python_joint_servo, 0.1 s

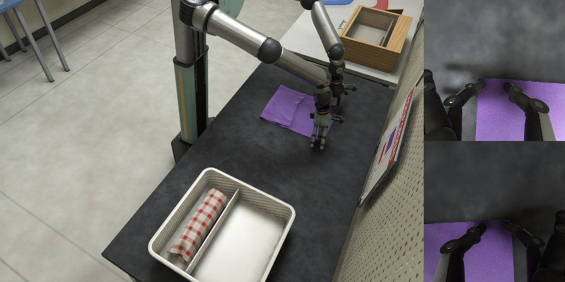R joints 80 5 -125 45 -45 5 -130, 712 -114 20, 27 1 -96, 1 -100 0, 29, tips 0 -24 145, 23 102 130, 0 23 146, -23 102 129. L joints 81 6 -127 49 -44 3 -126, 711 120 22, 29 1 -96, 1 -100 0, 30, tips 0 25 145, 23 -102 129, 0 -23 146, -23 -102 129. Torso joints 825. Base. Camera 756 -1247 1147, -33 56 -76, 86 51 0
right.servo_j([1.394, 0.079, -2.189, 0.787, -0.792, 0.082, -2.267])
right.gripper.move(0.029)
right.move_thumb(0.000, -0.024, 0.145)
right.move_index(0.023, 0.102, 0.130)
right.move_middle(0.000, 0.023, 0.146)
right.move_ring(-0.023, 0.102, 0.129)
left.servo_j([1.420, 0.102, -2.225, 0.860, -0.764, 0.049, -2.201])
left.gripper.move(0.030)
left.move_thumb(0.000, 0.025, 0.145)
left.move_index(0.023, -0.102, 0.129)
left.move_middle(0.000, -0.023, 0.146)
left.move_ring(-0.023, -0.102, 0.129)
torso.move(0.825)
base.move(0.000, 0.000, 0.000)

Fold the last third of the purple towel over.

right.servo_j([1.387, 0.073, -2.193, 0.773, -0.791, 0.086, -2.269])
right.gripper.move(0.030)
right.move_thumb(0.000, -0.025, 0.145)
right.move_index(0.023, 0.102, 0.129)
right.move_middle(0.000, 0.023, 0.147)
right.move_ring(-0.023, 0.103, 0.129)
left.servo_j([1.413, 0.094, -2.228, 0.842, -0.762, 0.055, -2.205])
left.gripper.move(0.031)
left.move_index(0.023, -0.103, 0.128)
left.move_middle(0.000, -0.023, 0.147)
left.move_ring(-0.023, -0.102, 0.130)
